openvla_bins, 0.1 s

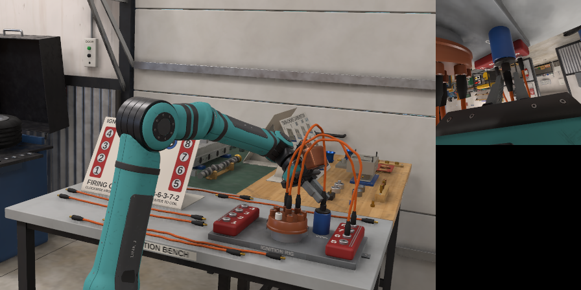R 307 155 1496, 53 67 -52, 75 -9 66, 23. Base. Camera 539, 5 -98 -18

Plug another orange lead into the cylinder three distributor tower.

123 121 136 133 119 130 52 128 128 128
